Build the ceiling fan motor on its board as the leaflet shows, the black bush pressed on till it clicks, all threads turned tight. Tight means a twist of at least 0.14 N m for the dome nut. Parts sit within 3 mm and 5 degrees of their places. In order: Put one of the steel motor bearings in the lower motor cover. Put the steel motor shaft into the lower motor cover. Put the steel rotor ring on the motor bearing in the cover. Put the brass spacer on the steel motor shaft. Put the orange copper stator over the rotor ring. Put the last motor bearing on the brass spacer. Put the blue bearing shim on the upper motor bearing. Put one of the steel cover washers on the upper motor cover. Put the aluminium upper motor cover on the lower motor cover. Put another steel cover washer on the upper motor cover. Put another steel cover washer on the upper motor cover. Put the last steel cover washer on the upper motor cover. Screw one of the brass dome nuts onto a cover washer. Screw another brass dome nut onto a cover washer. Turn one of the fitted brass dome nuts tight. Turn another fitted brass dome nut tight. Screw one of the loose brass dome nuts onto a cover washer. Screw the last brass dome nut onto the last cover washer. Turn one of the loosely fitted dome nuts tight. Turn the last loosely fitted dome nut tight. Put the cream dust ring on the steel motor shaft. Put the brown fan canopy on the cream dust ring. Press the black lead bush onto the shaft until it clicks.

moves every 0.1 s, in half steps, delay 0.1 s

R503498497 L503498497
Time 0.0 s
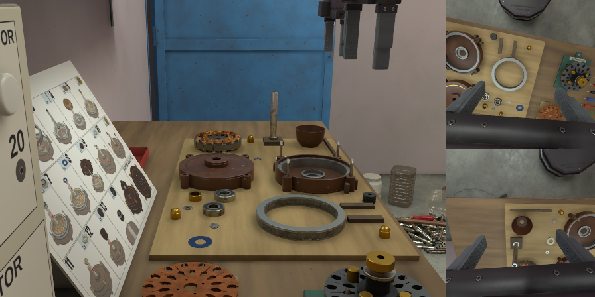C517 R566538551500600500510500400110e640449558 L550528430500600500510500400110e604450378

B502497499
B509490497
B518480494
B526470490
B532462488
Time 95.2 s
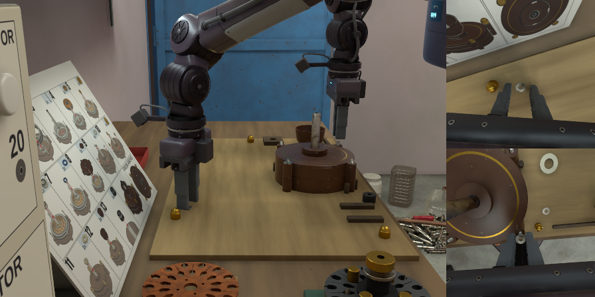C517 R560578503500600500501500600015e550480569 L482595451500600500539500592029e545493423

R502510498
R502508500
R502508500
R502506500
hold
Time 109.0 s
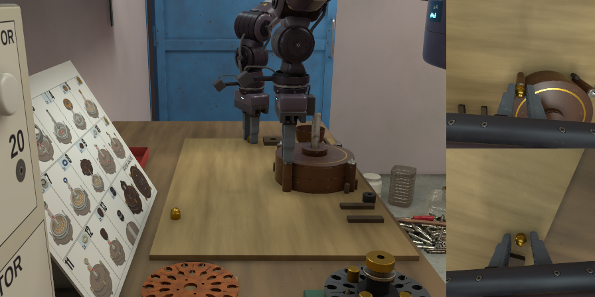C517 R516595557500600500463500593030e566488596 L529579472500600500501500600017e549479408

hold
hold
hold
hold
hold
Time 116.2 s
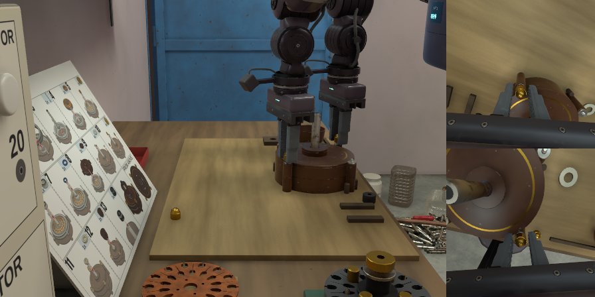C517 R560580503500600500459500591024e552465561 L529580472500600500459500591024e549482407

R502500500498400500500 L502500500500398500500e498500508
R502498500500400500500 L502498500500400500500e500492504
R502498500500398500500 L502500500500400500500
R502498500500398500500e508478482 L502498500500398500500e498508502
R502500500500400500500 L502500500500398500500e498498508
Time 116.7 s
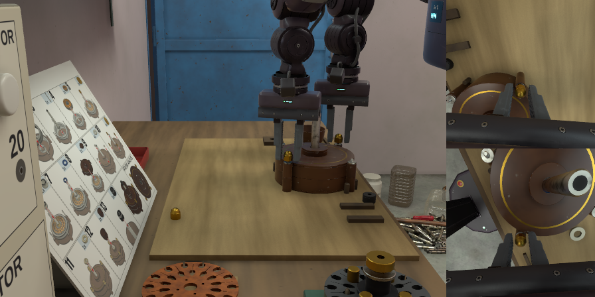C517 R560580503500600500400500507024e554458556 L529580472500600500400500507024e549482407

R502500500500400500500 L502498500498400500500
R502500500500398500500 L502498500500400500500e500496504
R502498500498398500500 L502500500500398500500
R502498502500402500485e512478482 L502498500500402500485e500510498
R502498500500422500500 L502498500500420500500
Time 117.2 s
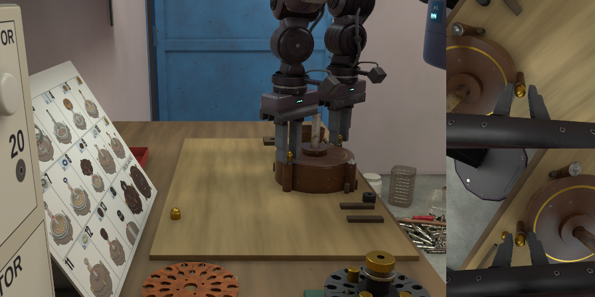C517 R560580503500600500431500428024e556454552 L529580472501600500430501428024e549482407

R502498500500444500500 L502498500500444500500
R502500500500470500500 L502500500500470500500
R502500500500490500500
hold
hold
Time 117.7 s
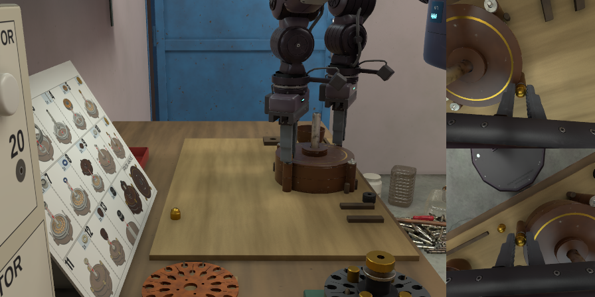C517 R560580503500600500461500408017e558451549 L529580472501600500460501408017e549485406

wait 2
R502500500500522500500 L502500498500522502500
R502500500500548500500 L502500498500546502500
R502500500500572500500 L502500498498572500500e498482512
R502500500500592500500 L502500498498592500500
R502500500500600500500e490520518 L502500498500600500500
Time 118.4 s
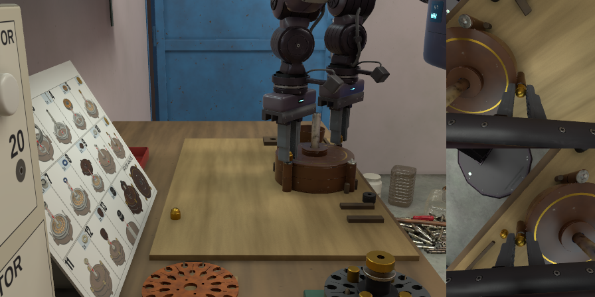C517 R560580503500600500419500441017e556454552 L529580472500600500420500440017e549481407

R502500500500600500500 L502500498500602500500
R502500500500600500500 L502500498500602500500e502470516
R502500500500602500500 L502500498500602500500
R502500500500602500500e492522516 L502500498498604502500
R502500500500600500500 L502500498498604502500
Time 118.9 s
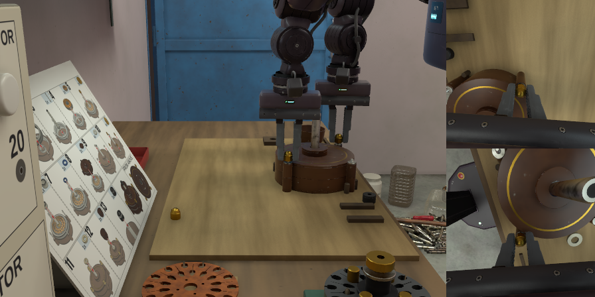C517 R560580503500600500403500524017e554459557 L529580472501600500403501523017e549476410

R502500500500600500500 L502500498500602500500
R502500500500602500500 L500500498500600500500
R502500500500602500500e494520510 L500500498500600500500e504472520
R502500500500600500500 L500500498500602502500
R502500500500600500500 L500500498500602502500
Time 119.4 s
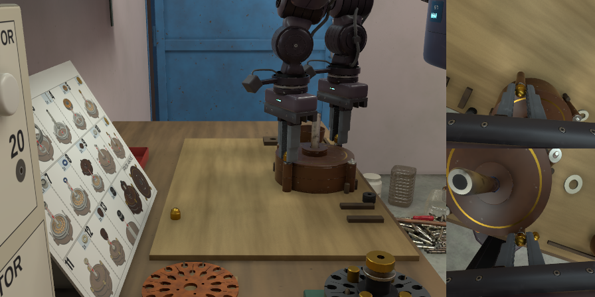C517 R560580503500600500475500597017e552466562 L529580472500600500475500597017e551467415

R502500500500602500500 L500500498500600500500e502492510
R502500500500602500500e496522510 L500500498500602500500
R502500500500600500500 L500500498500602500500e498504502
R502500498500600500500 L500500498500602502500e498508496
R502500498500602498500 L500500498500600502500e498506498
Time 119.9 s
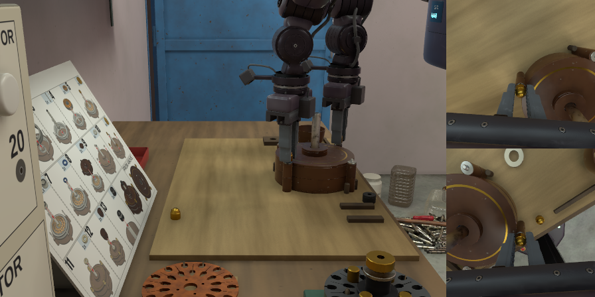C517 R560580503499600500566500575017e551472565 L529580472500600500567500575017e551465416

R502500498500602500500 L502500498500600500500
R502500498500602500500e498518508 L502500500500602500500e498502502
R502500498500602500500 L502500500500602500500e498504502
R502500498500600500500 L502500500500602500500e498504500
R502500498500600500500 L502500500500602500500e498506498
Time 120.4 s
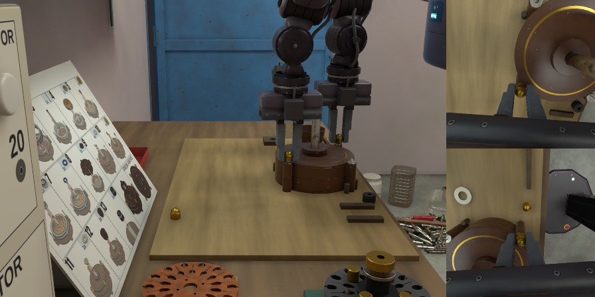C517 R560580503500600501600500496016e550476566 L529580472500600500600500496017e551465416

R502500498500602500500 L502500498500600500500e498504500
R502500498500602500500 L502500500500600500500
R502500498498598500510 L502500500500598500510
R502500498498580500507 L502500500500580500507
R502500498500554500500e500506502 L502500500500554500500
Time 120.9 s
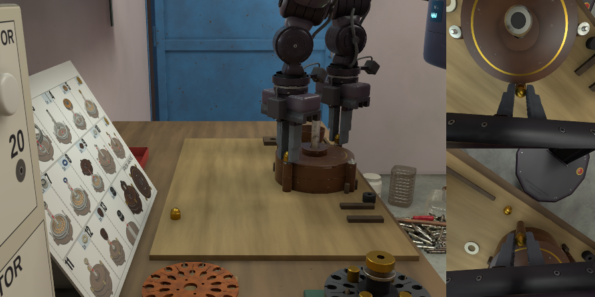C517 R560580503500600500555500417016e550482569 L529580472500600500556500417017e551463417

R502500498500508500500 L500498498500510500500
R502500500500464500500 L502498498500464500500
R502498500500430500500 L502498500500430500500
R502498500500408500500e500482494 L502500500500408500500
R502500500500400500500 L502500500500400502500
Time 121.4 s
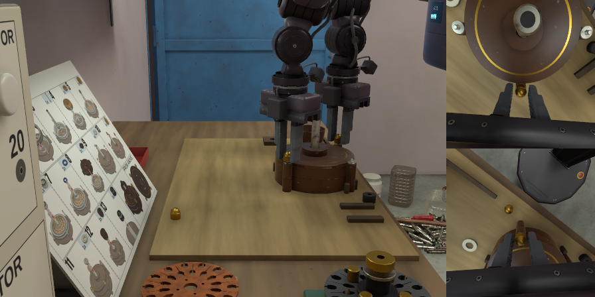C517 R560580503500600500579500439023e550480568 L529580472500600500579500439024e551466416

R502500500500398500500 L502498498500398502500
R502498500500398500500e502480492 L502498498500398500500
R502498500500398500500 L502500500500400500500
R502498498500400500500 L502500500500400500500e496524490
R502500500500400500500e502480490 L502498500500398500500
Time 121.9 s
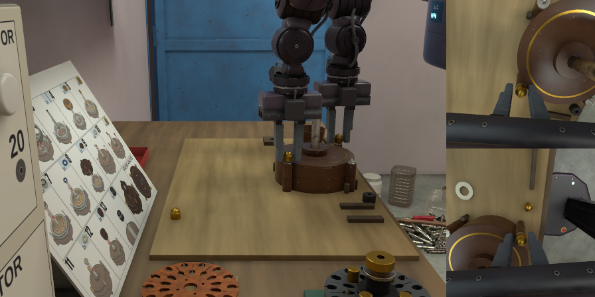C517 R560580503500600501595500532023e550475566 L529580472500600500595500532024e550473411

R502498500498398500500 L502498500500398502500
R502498500500398500500 L502500500500400502500
R502500500500400502500e502480488 L504500500500400500500
R502500500500400502500 L502498500500398500500
R502498500500398500500 L502498500500398500500
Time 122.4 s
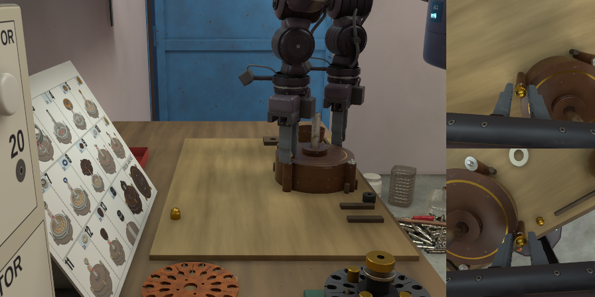C517 R560580503499600500527500596023e551470563 L529580472500600500526500597024e549480408

R502498500500398498500e506478490 L504500500500400500500e498520496
R502498500500400500500 L502500500500400500500e498506504
R504498500500400500500 L502498500500398500500e500498502
R502500500498398500500 L502498500500398500500e498504506
R502500500498398500500 L502498500500400500500e498500508
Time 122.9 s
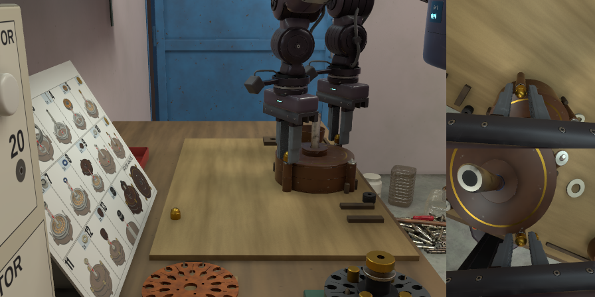C517 R560580503500600500435500576023e552463560 L529580472500600500435500576024e549482407

R502498500500398500500 L502498500500398500500
R502498500500398500500 L504500500500398500500e500496504
R502498500500400500500 L502500500500400500500
R502500502500400500500e508478480 L502498500500400500500e498506502
R502500500500398500500 L502498500500398500500e500496502
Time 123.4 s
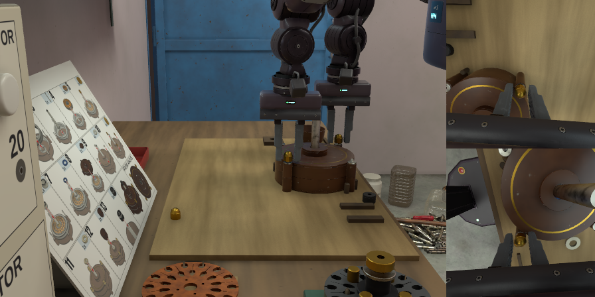C517 R560580503500600500401500488023e554457555 L529580472500600500401500488024e549483407

R502498498500398500500 L502498500498398500500
R502498500500400500500 L502498500500400500500e498504506
R502498502500404500486 L502500500500402500485e500492500
R502500500500420500500 L502500500500420500500
R502500500500444500500 L504498500500444500500
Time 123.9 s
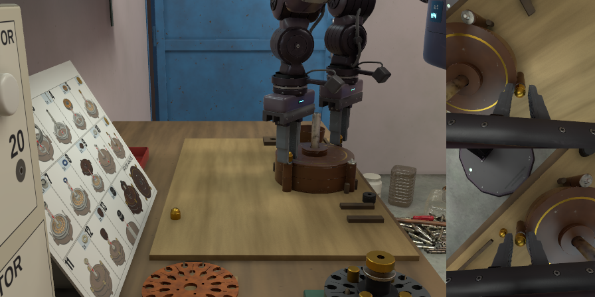C517 R560580503500600500443500418023e556452550 L529580472500600500443500418024e549482407

R502498500500470500500 L502498500500470500500
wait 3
R502498500500500500493
hold
hold
R502498500500522500500 L500500500500522500500
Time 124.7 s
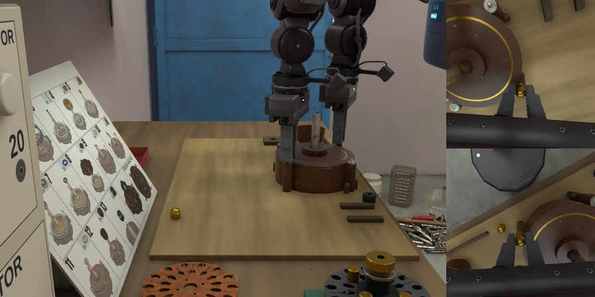C517 R560580503500600500461500408016e557451549 L529580472501600500460500408017e549484407

R502498500500548500500 L500500500500546500500
R502498500500572500500e494514516 L502500498500572502500e500482510
R502498500500592500500 L502500498500592502500
R502498500500600500500 L502500498500600500500
R502498500500600500500e490520520 L502500498498602500500e500474516
